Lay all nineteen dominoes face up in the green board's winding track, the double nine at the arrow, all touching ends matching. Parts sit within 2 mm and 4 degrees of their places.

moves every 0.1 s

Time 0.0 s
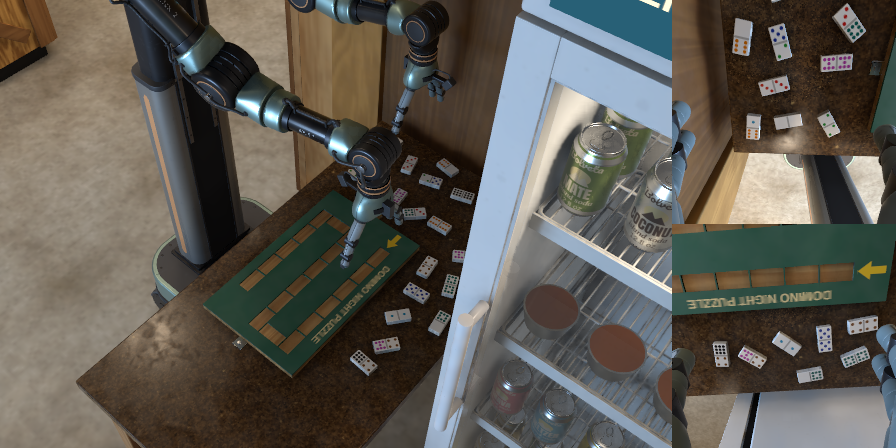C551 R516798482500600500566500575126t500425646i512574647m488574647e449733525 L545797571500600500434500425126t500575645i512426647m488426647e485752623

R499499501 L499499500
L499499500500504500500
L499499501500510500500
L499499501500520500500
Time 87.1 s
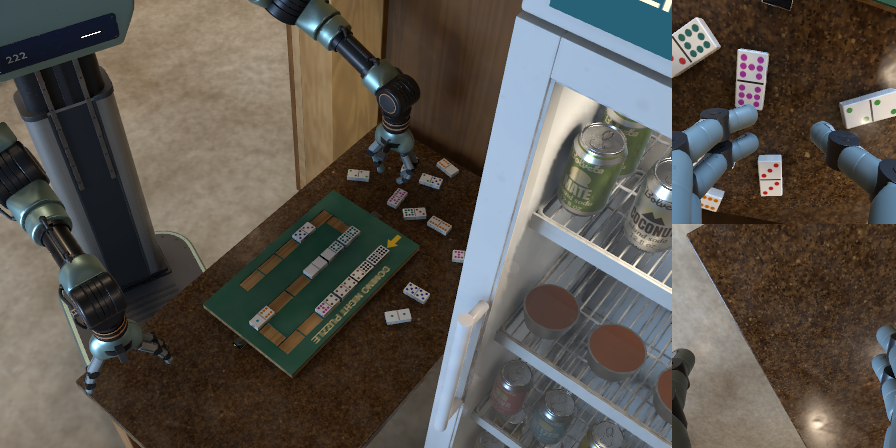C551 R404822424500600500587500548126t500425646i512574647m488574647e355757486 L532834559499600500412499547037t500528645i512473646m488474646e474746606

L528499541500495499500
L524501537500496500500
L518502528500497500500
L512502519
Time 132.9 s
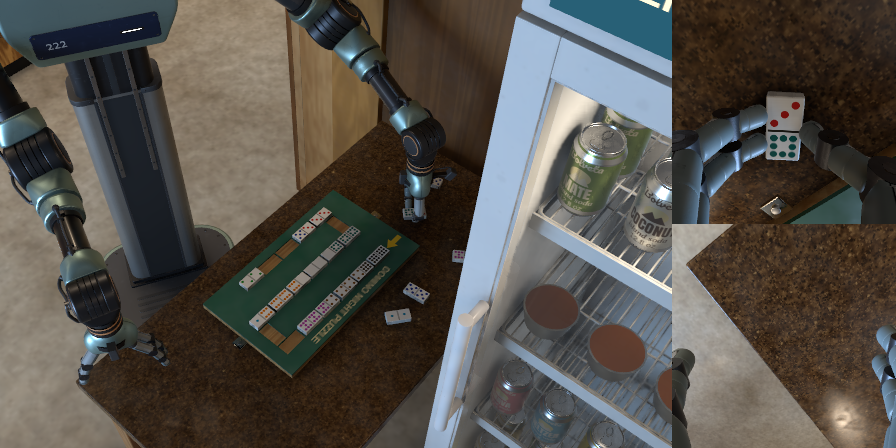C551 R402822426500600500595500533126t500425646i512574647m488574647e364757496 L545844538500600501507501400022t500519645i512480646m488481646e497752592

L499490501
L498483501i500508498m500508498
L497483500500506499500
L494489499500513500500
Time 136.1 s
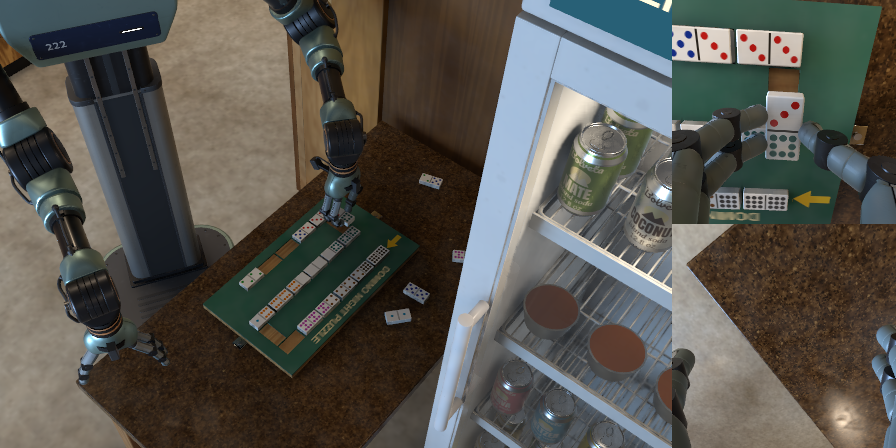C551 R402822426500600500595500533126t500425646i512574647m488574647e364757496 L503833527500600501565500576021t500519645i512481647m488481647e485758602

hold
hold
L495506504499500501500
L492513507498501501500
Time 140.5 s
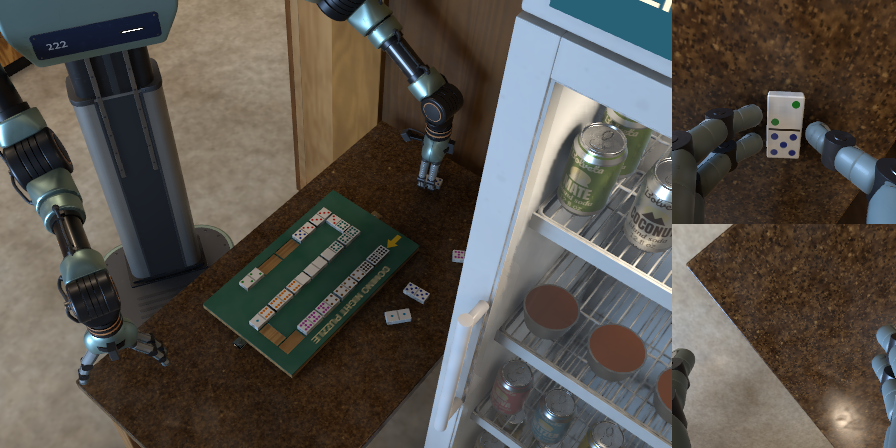C551 R402822426500600500595500533126t500425646i512574647m488574647e364757496 L557844564500600500540500592030t500524645i512477646m488477646e502741602

Lt500497501
Lt500497500i500504500m500505500
Lt500496500i500504500m500505500
Lt500500501i500504500m500501500
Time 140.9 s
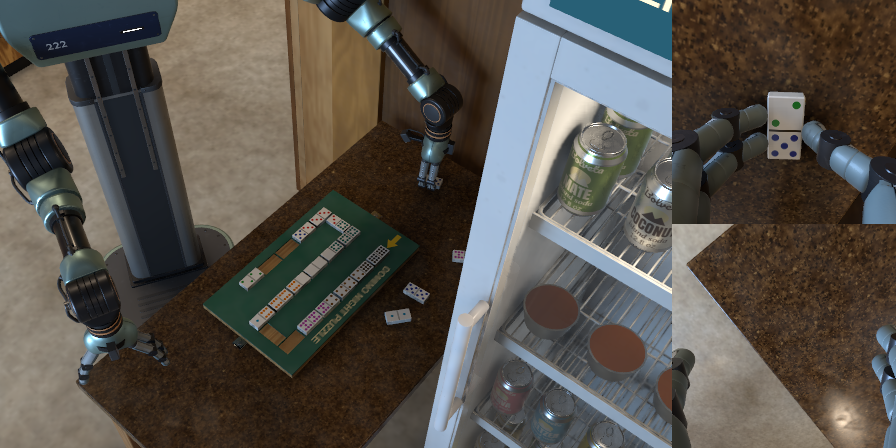C551 R402822426500600500595500533126t500425646i512574647m488574647e364757496 L556844563500600500540500592023t500521645i512481646m488481647e502741602

Lt500499500i500499500m500501500
Lt500496498i500502499m500504498
L499497501t500491496i500505498m500507497
L499490501t500489496i500508498m500509497
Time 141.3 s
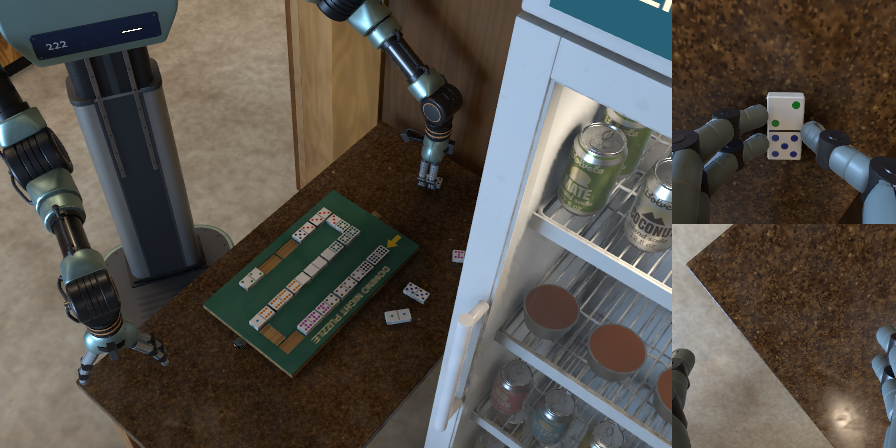C551 R402822426500600500595500533126t500425646i512574647m488574647e364757496 L556844564500600500540500592022t500520645i512481646m488482646e502741602

L498483500499499500500
L492484496499497500500i500507498
L484490491500494500500
L474495484500490500500
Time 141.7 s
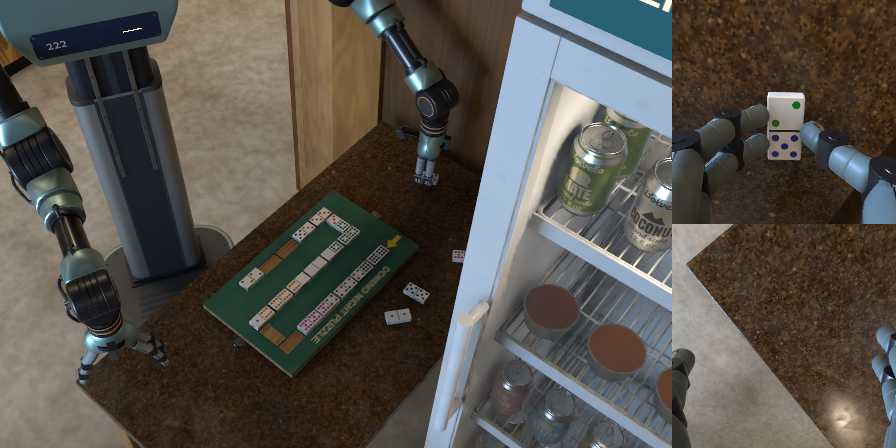C551 R402822426500600500595500533126t500425646i512574647m488574647e364757496 L552839561500600500534500594021t500520645i512482646m488482646e505735606

L466497478500487500500
L459496474500484500500
L455495472500482500500
L453496470500481500500
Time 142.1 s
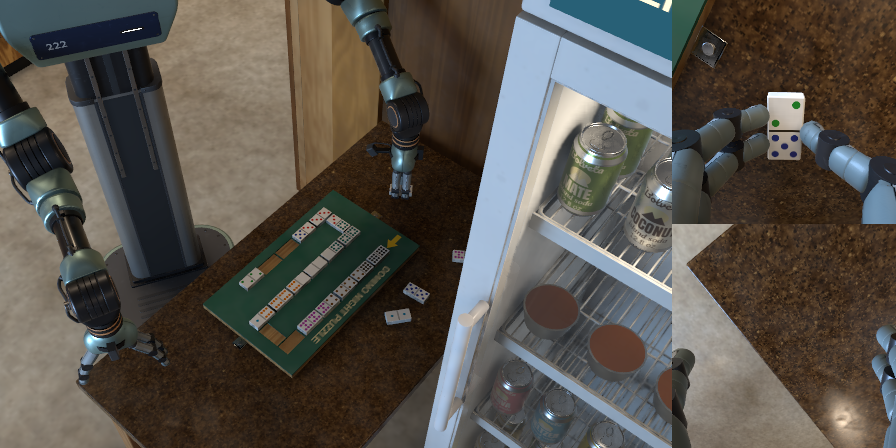C551 R402822426500600500595500533126t500425646i512574647m488574647e364757495 L537838551501600500514500599021t500520645i512482646m488482646e503736608

L453497470500482501500
L453495470499482501500
L453492471500481500500
L454493470500481500500
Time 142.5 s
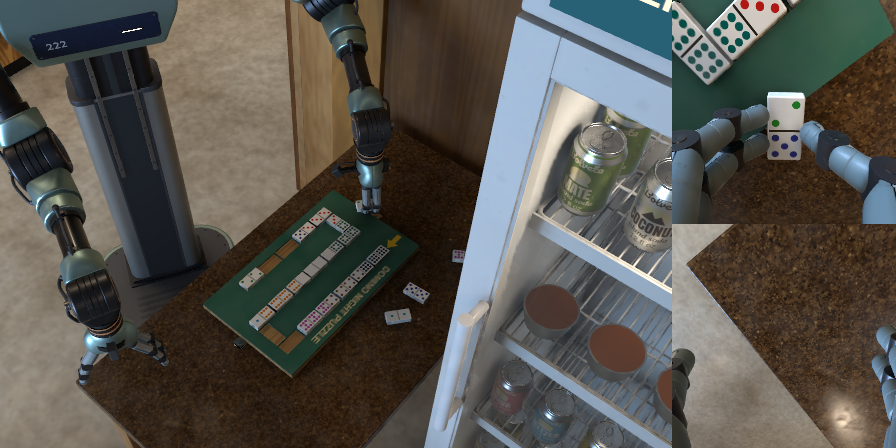C551 R402822426500600500595500533126t500425646i512574647m488574647e364757496 L515836536500600500484500599021t500520645i512482646m488482646e495746608

L453497470500481500500
L452499470500481500500
L453499470500482500500
L454499470500482500500
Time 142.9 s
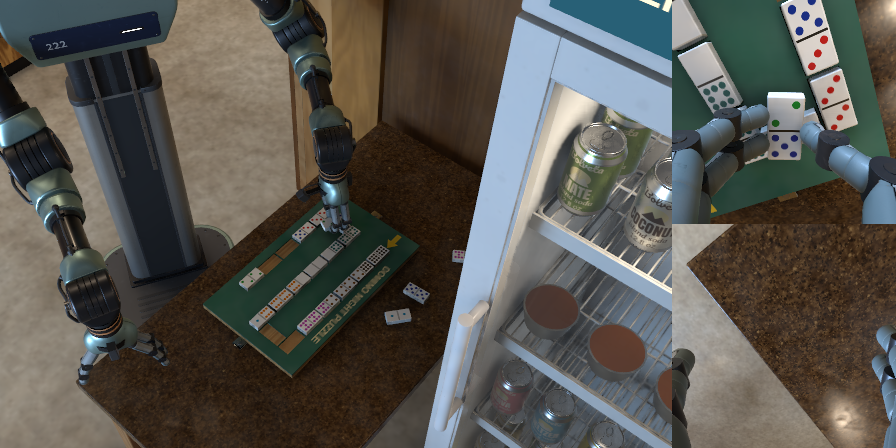C551 R402822426500600500595500533126t500425646i512574647m488574647e364757496 L496836523500600500457500590021t500520645i512482646m488482646e478763601

L453498470500482500500
L453496470500482500500
L454494471500482500500
L456494473500483500500
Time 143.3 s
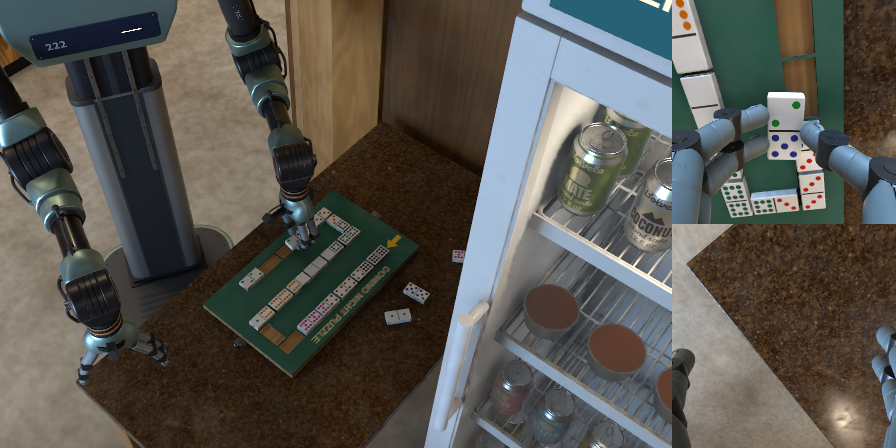C551 R402822426500600500595500533126t500425646i512574647m488574647e364757496 L477834510500600500435500576021t500520645i512482646m488482646e456774588

L461494476500485500500
L471495482500489499500
L480496488500492500500
L490498494
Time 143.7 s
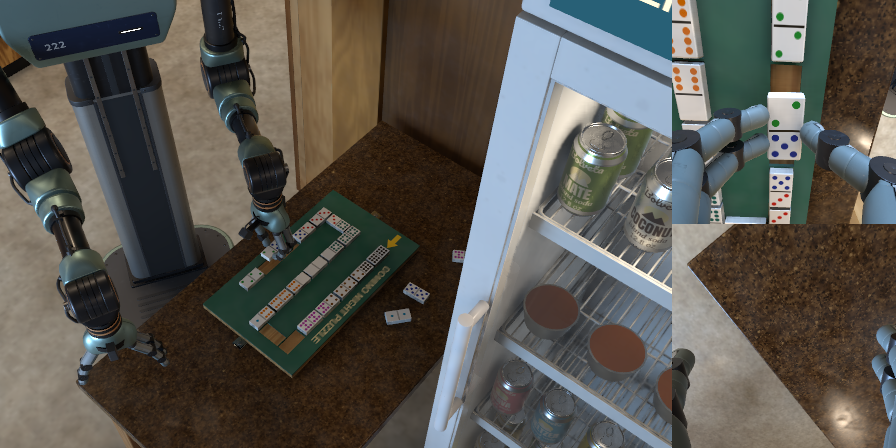C551 R402822426500600500595500533126t500425646i512574647m488574647e364757496 L465832503500600500424500565021t500520645i512482646m488482646e440776579

hold
hold
L500499501
L499500500
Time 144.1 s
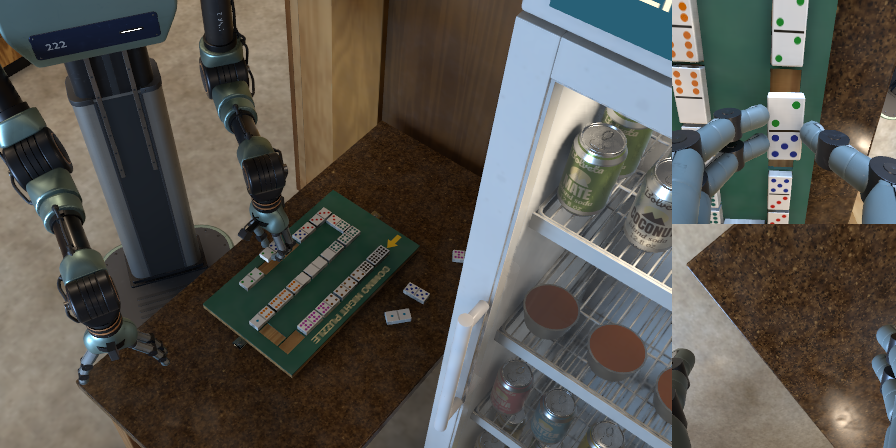C551 R402822426500600500595500533126t500425646i512574647m488574647e364757496 L465833503500600500424500565021t500520645i512482646m488482646e439776578

L496507497499501500500
L494514494499502500500
L495516496499502500500
L498514499t500493498i500506498m500506498
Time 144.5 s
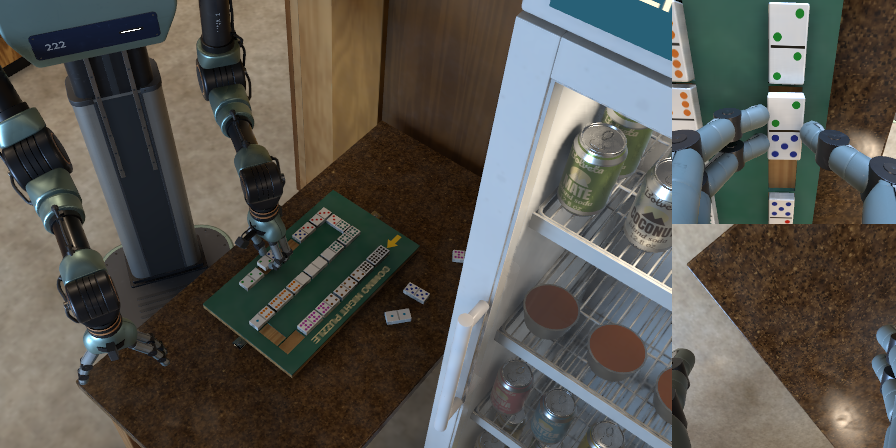C551 R402822426500600500595500533126t500425646i512574647m488574647e364757496 L464838501500600499425500567021t500520645i512482646m488482646e437776577

L500510501t500498499i500502499m500502499
L500505501t500501500i500499500m500499500
Lt500502500i500498500m500498500
L499500501t500503500i500496500m500496500
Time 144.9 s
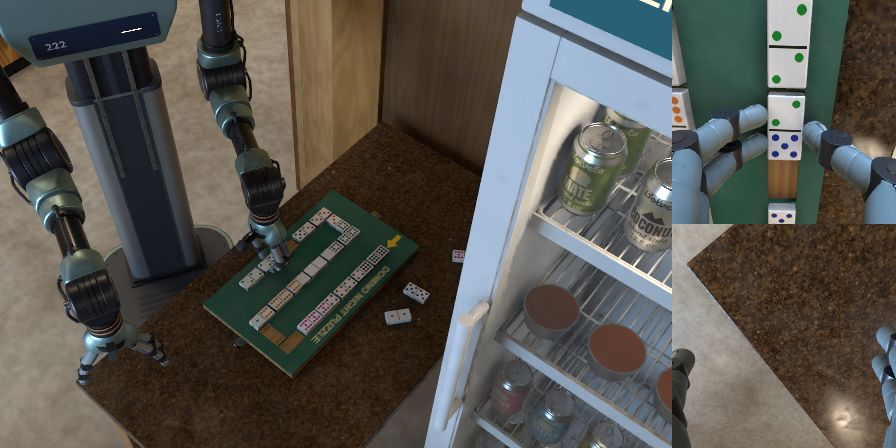C551 R402822426500600500595500533126t500425646i512574647m488574647e364757496 L464841501500600499425501567025t500522645i512480646m488480646e438776577

Lt500504500i500495500m500496500
Lt500505500i500494500m500494500
Lm500495500
hold
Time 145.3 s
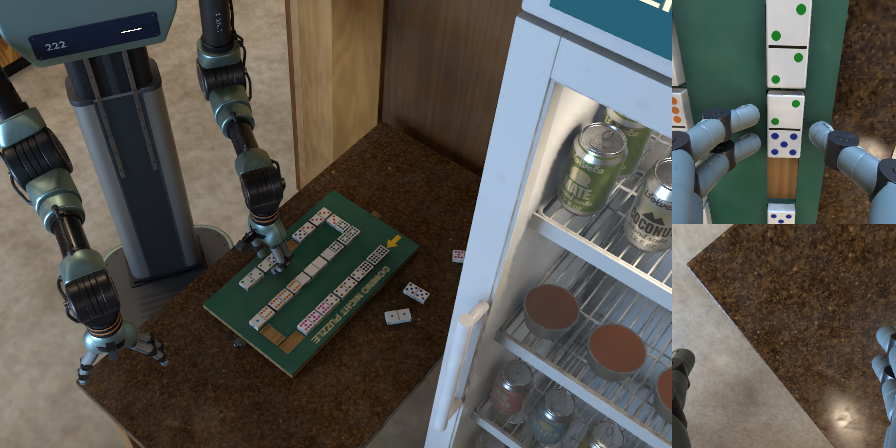C551 R402822426500600500595500533126t500425646i512574647m488574647e364757496 L464841501500600499425501567036t500527645i512474646m488475646e438776577

L500498500
L500491500
L500484500
L499482501
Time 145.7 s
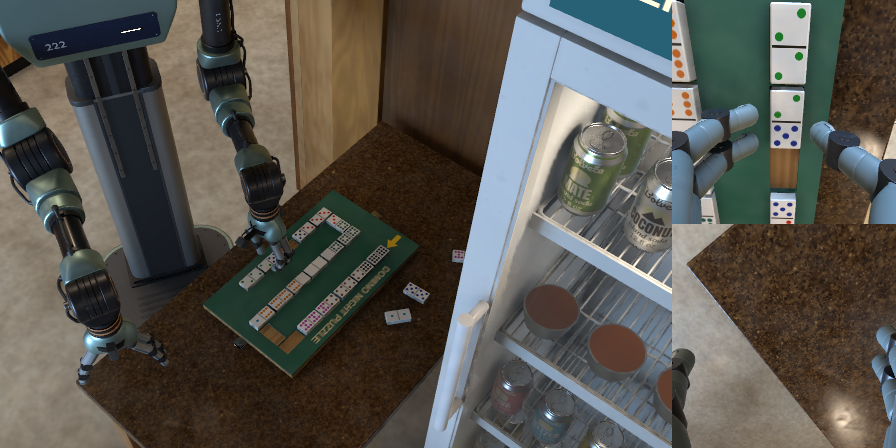C551 R402822426500600500595500533126t500425646i512574647m488574647e364757496 L464837501500600499425501567037t500528645i512474646m488474646e438776577

L499485501501500500500
L499491501
hold
hold
L500499501 B500501499
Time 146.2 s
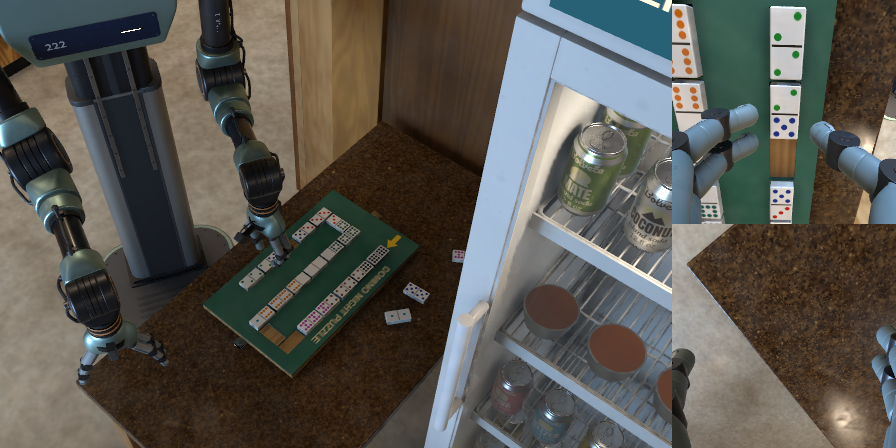C551 R402822426500600500595500533126t500425646i512574647m488574647e364757496 L464834501500600500425500567037t500528645i512474646m488474646e437776576

B501505490
B504514473
B506523456
L502500500 B508529444
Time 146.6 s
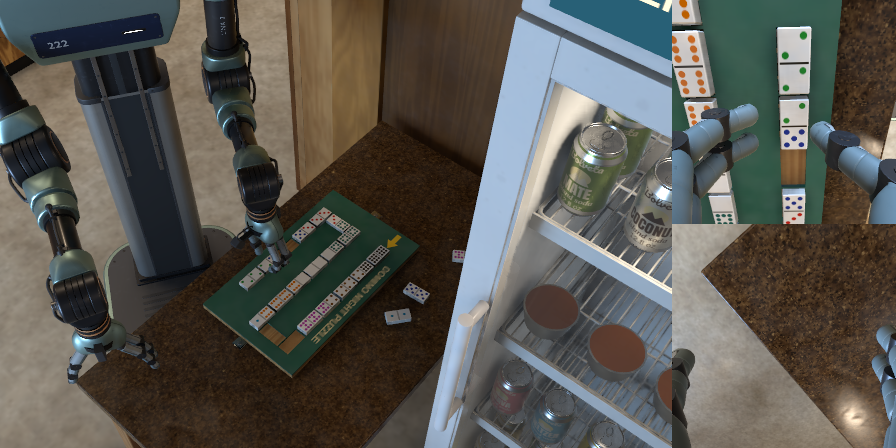C551 R396822425500600500597500526126t500425646i512574647m488574647e364757497 L463833495500600500430500572037t500528645i512474646m488474646e443776573

B509531439
B508529442
B507524451
B504515468
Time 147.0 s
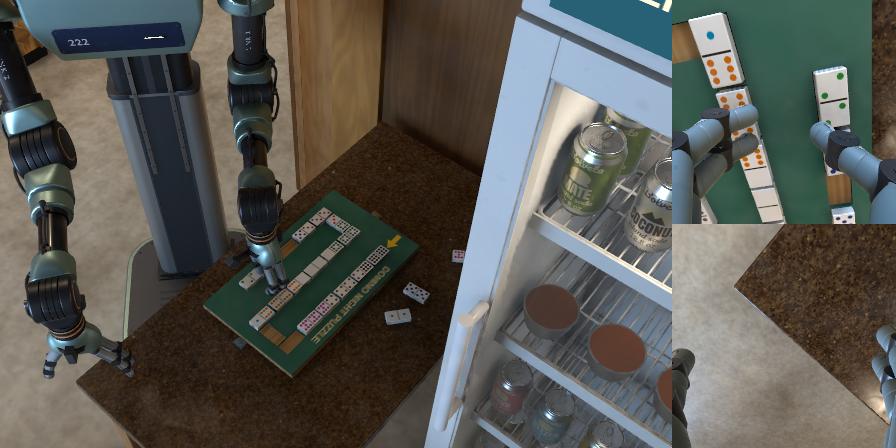C551 R385822424500600500600500509126t500425646i512574647m488574647e365757501 L463834483500600500443500582037t500528645i512474646m488474646e455776562

B502506486
hold
hold
hold
